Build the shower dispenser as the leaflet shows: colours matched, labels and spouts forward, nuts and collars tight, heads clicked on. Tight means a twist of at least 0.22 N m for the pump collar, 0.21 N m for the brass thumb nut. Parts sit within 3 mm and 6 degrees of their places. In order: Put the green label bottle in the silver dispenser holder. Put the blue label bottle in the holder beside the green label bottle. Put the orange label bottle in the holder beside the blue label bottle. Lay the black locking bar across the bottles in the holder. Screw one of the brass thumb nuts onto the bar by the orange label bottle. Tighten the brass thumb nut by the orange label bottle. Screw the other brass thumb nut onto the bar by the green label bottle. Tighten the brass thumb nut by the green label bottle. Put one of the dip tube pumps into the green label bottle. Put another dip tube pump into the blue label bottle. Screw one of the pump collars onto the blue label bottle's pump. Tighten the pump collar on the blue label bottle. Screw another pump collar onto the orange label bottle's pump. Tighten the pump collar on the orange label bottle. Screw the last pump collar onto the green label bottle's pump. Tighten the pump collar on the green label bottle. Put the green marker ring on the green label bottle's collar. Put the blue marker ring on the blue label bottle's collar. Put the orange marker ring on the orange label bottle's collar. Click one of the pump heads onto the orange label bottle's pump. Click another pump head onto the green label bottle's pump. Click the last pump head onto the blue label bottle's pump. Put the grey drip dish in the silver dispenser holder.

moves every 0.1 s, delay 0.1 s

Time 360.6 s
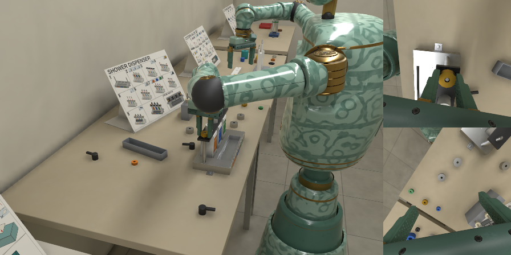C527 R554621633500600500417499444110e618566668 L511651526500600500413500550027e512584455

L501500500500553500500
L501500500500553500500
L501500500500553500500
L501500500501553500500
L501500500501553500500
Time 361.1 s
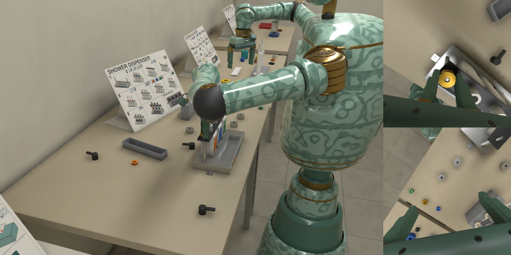C527 R554621633500600500417499444110e618566668 L511651526500600500494500600027e513589455

L501500500500553500500
L501500500500553500500
L501500500501553500500
L501500500501553500500
L501500500500553500500
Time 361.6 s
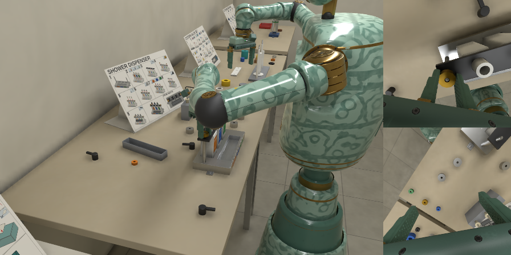C527 R554621633500600500417499444110e618566668 L511651526500600500580500560027e514595454

L501500501500553500500
L501500501501549500500
L501500500501531500500
L501500500500511500500
hold
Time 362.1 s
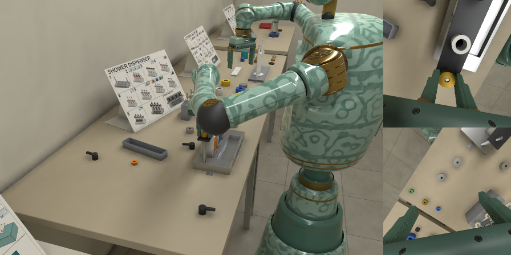C527 R554621633500600500417499444110e618566668 L511651526500600500598500478027e516599454

hold
L501500500500494500514
L501500500500486500512
L501500500500469500500
L501500500500453500500
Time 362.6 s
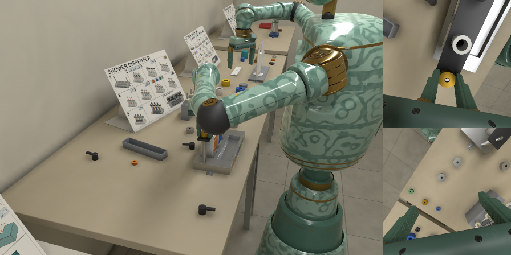C527 R554621633500600500417499444110e618566668 L511651526500600500599500486027e515599455

L501500500500445500500
L500500500500444500500
L500499500500445500500
L500499500500444500500
L500499500500444500500
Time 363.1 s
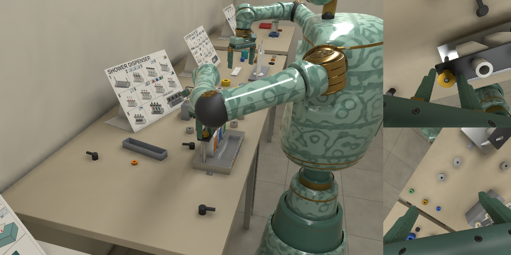C527 R554621633500600500417499444110e618566668 L512651526500600500568500573039e514593455

L500499500500445500500
L500500499500444500500e499493500
L501500499500444500500
L501499500500444499500
L500499500500445499500
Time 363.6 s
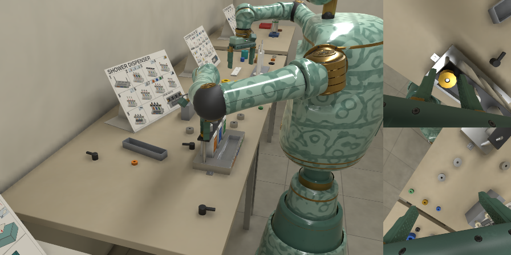C527 R554621633500600500417499444110e618566668 L511651526499600500470500595039e513588455

L500500500500444500500
L501500500500445500500
L501499500500445500500
L500499500500444499500
L500500500500444499500
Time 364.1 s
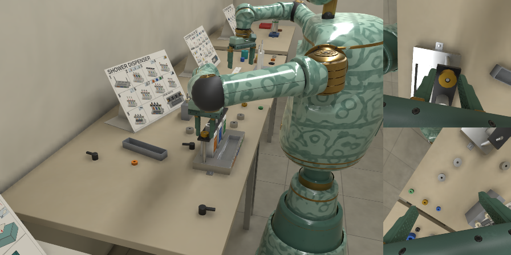C527 R554621633500600500417499444110e618566668 L512651526499600500403499523039e512582456

L500500499500445500500
L501499499500444500500
L501499500500444500500
L500499500500445499500
L500500500500445499500
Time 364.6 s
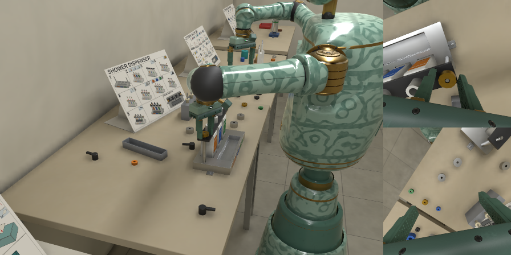C527 R554621633500600500417499444110e618566668 L512651526499600500432500427039e511576457

L500500500500444500500
L501499500500448500461
L501499500500468500500
L501499500500493500500
L500499500500521500500
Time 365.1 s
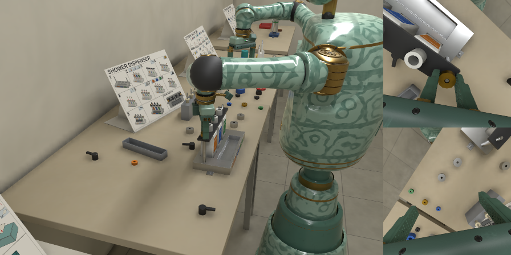C527 R554621633500600500417499444110e618566668 L512651526500600500515500401027e511571459

L500499500500542500500
L500499500500552500500
L500499500500553500500
L500499500500553500500
L500499500500553500500
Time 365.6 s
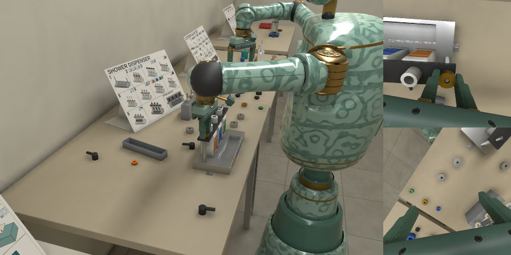C527 R554621633500600500417499444110e618566668 L511651526500600500447500415027e511575458

L500499500500553500500
L501499501500553500500
L501499501500553500500
L501499501500553500500
L501499501501553500500
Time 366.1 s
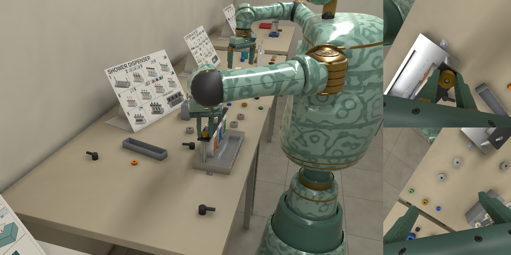C527 R554621633500600500417499444110e618566668 L511651526500600500400500498027e512581456

L501499501501553500500
L501499501500553500500e502513498
L501499501500553500500
L501499501501553500500
L502499500500553500500
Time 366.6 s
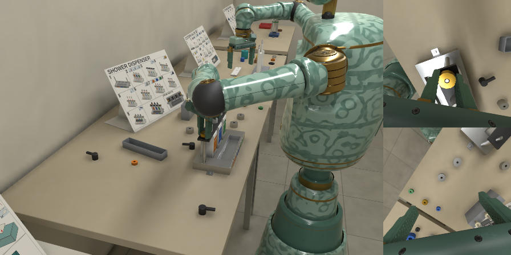C527 R554621633500600500417499444110e618566668 L511651526500600500444500583027e513587455

L502499500500553500500
L502499500501553500500
L502499500500553500500
L502499500500553500500
L502499500501553500500
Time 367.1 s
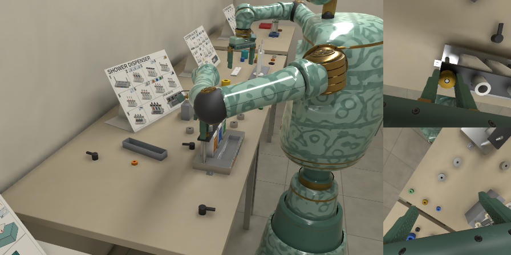C527 R554621633500600499417499444110e618566668 L511651526499600500539501592027e514592455

L502499500500553500500
L501499499500553500500
L501499499500553500500
L501499499500553500500
L501499499500550500500
